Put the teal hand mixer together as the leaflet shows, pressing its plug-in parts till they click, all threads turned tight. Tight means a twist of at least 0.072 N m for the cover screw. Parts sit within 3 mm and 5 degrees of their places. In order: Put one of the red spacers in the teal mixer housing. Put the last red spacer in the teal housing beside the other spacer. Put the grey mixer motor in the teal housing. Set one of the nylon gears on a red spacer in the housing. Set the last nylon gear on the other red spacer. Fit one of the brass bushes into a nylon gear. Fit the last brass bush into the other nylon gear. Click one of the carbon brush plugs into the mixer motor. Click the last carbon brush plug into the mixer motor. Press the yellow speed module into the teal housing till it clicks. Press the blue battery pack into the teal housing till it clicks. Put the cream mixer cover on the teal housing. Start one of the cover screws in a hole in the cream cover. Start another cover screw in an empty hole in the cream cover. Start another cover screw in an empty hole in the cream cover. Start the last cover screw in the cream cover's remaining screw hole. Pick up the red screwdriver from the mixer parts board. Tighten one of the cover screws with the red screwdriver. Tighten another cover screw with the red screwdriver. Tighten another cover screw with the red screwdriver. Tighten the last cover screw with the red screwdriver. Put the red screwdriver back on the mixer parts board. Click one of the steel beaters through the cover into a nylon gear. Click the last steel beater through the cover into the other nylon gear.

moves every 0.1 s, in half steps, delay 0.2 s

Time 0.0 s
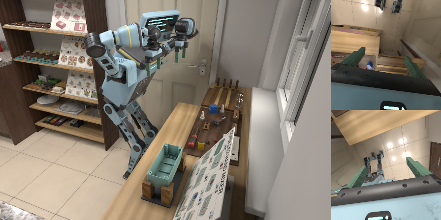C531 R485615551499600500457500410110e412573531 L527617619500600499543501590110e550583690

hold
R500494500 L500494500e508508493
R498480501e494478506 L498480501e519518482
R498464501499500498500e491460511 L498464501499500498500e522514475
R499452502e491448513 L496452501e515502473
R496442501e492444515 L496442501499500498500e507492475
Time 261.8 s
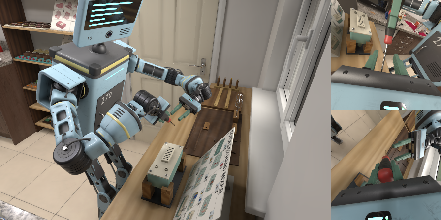C531 R501638465534571562563434541029e426627386 L515645480429535439430476567042e515634580

L517504520e504492511
hold
L502500501
hold
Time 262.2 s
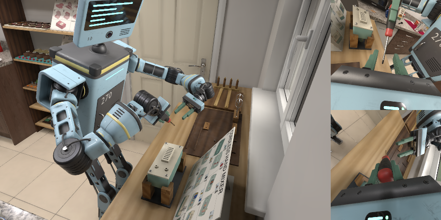C531 R501638465534571562563434541029e427627386 L519647486429535439430476567042e515633583

hold
R500500500517534528500e497492497
R500500500534566557500
R500500500539576565500
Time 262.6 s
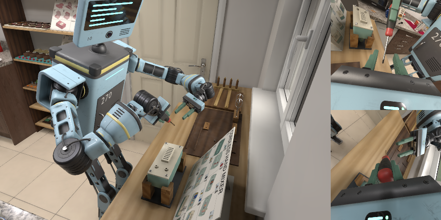C531 R501638465534571562566435538029e427627386 L520647486429535439430476567042e515633583

R500500500541578567500
R500498500541578567500
R500500500541578567500e497490497
R500500500539578567500
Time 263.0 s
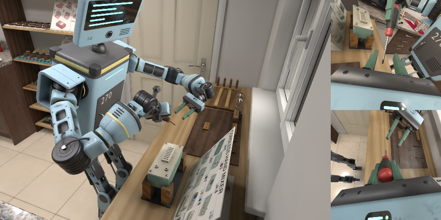C531 R501638465535570562594476475029e426626386 L520647486429535439430476567042e515633583

R500498500538572564500
R500500500525544540500
R500500500509516514500
hold
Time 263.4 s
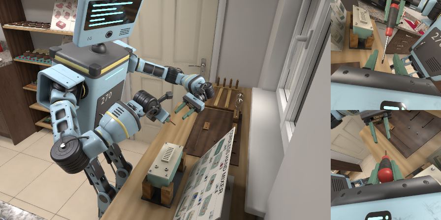C531 R502638465535570562566529430029e426625385 L520647486429535439430476567042e515633583

hold
R500500500517532528500
R500500500534566557500
R499500498541578567500
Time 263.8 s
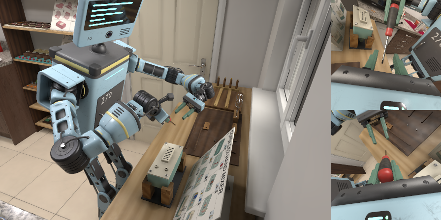C531 R501638465535570562560534427029e426624385 L520647486429535439430476567042e515633583

R500498500541576567500e497488497
R500498500541578567500
R500498500539578567500
R500502500539578567500
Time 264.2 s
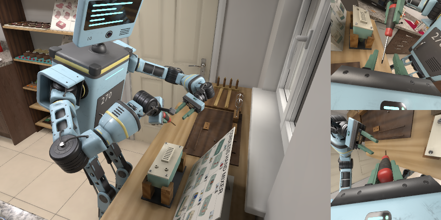C531 R501638465535570562497567426029e425623385 L520647486429535439430476567042e515633583

R502500499538572562500
R500500500524546539500
hold
hold
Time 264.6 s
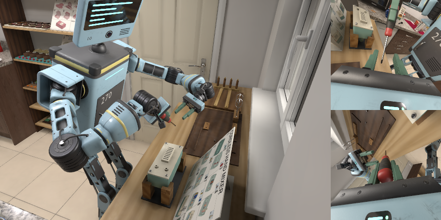C531 R502638465535571561427562471029e425622384 L520647486429535439430476567042e515633583

R500498500500500500500
hold
hold
R509490487487492500500
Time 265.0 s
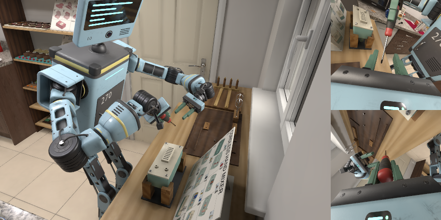C531 R502638465536571561424560474029e425622384 L520647486429535439430476567042e515633583

R517476474472482498500
R528460460458470498500
R536450445448460501500
R540442438441452505500e577418541
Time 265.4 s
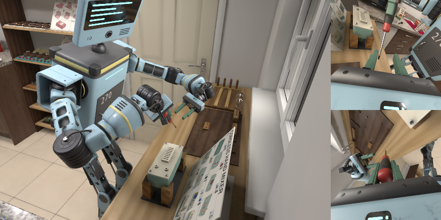C531 R504635461531579554428556459029e429619385 L520647486429535439430476567042e515633583

R542440433440448508500e577410552
R542442433445448511500e568416557
R540446438450450515500e554408561
R529462451462462514500e536420550
